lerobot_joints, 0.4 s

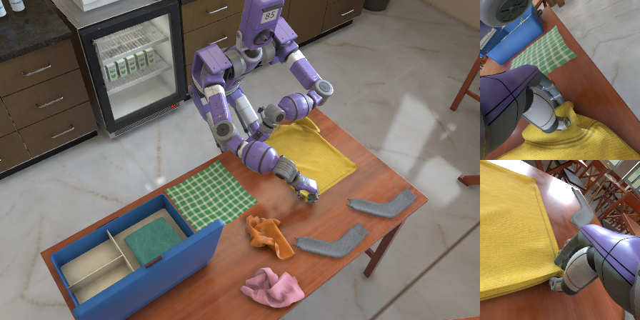R joints 109 28 -62 52 88 -64 -38, 710 -160 20, 2 2 -100, 62 78 2, 23, tips 15 27 124, 21 66 125, 4 65 125, -13 64 122. L joints 108 6 -82 102 67 -61 9, 399 -199 18, 1 -2 -100, -8 100 -2, 22, tips 14 -29 125, 21 -65 125, 4 -65 125, -12 -65 121. Torso joints 262. Base. Camera 1343 -1045 1486, -49 41 -77, 61 79 3
{"right_j1.pos": 109.0, "right_j2.pos": 28.5, "right_j3.pos": -61.6, "right_j4.pos": 51.5, "right_j5.pos": 88.0, "right_j6.pos": -63.8, "right_j7.pos": -37.8, "right_grip.pos": 24, "right_thumb_x.pos": 15.1, "right_thumb_y.pos": 27.3, "right_thumb_z.pos": 123.8, "right_index_x.pos": 21.2, "right_index_y.pos": 66.0, "right_index_z.pos": 125.0, "right_middle_x.pos": 4.2, "right_middle_y.pos": 64.8, "right_middle_z.pos": 125.2, "right_ring_x.pos": -12.6, "right_ring_y.pos": 64.3, "right_ring_z.pos": 122.0, "left_j1.pos": 107.6, "left_j2.pos": 6.3, "left_j3.pos": -82.2, "left_j4.pos": 102.3, "left_j5.pos": 66.8, "left_j6.pos": -61.2, "left_j7.pos": 9.0, "left_grip.pos": 22, "left_thumb_x.pos": 14.5, "left_thumb_y.pos": -28.8, "left_thumb_z.pos": 124.7, "left_index_x.pos": 20.9, "left_index_y.pos": -65.5, "left_index_z.pos": 125.0, "left_middle_x.pos": 4.1, "left_middle_y.pos": -65.3, "left_middle_z.pos": 125.2, "left_ring_x.pos": -12.5, "left_ring_y.pos": -65.5, "left_ring_z.pos": 121.4, "t1.pos": 261.9, "forward.pos": 0.0, "left.pos": 0.0, "turn_left.pos": 0.0}

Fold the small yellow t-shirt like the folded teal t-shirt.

{"right_j1.pos": 109.0, "right_j2.pos": 28.4, "right_j3.pos": -61.5, "right_j4.pos": 51.4, "right_j5.pos": 88.0, "right_j6.pos": -63.8, "right_j7.pos": -37.8, "right_grip.pos": 13, "right_thumb_x.pos": 15.2, "right_thumb_y.pos": 31.8, "right_thumb_z.pos": 123.9, "right_index_x.pos": 21.2, "right_index_y.pos": 59.8, "right_index_z.pos": 125.1, "right_middle_x.pos": 4.2, "right_middle_y.pos": 56.8, "right_middle_z.pos": 125.3, "right_ring_x.pos": -12.6, "right_ring_y.pos": 54.7, "right_ring_z.pos": 121.6, "left_j1.pos": 107.4, "left_j2.pos": 6.3, "left_j3.pos": -82.2, "left_j4.pos": 102.2, "left_j5.pos": 66.7, "left_j6.pos": -61.0, "left_j7.pos": 8.9, "left_grip.pos": 9, "left_thumb_x.pos": 15.5, "left_thumb_y.pos": -36.2, "left_thumb_z.pos": 124.3, "left_index_x.pos": 20.9, "left_index_y.pos": -59.1, "left_index_z.pos": 125.1, "left_middle_x.pos": 4.1, "left_middle_y.pos": -57.2, "left_middle_z.pos": 125.3, "left_ring_x.pos": -12.5, "left_ring_y.pos": -57.5, "left_ring_z.pos": 121.5, "t1.pos": 261.8, "forward.pos": 0.0, "left.pos": 0.0, "turn_left.pos": 0.0}
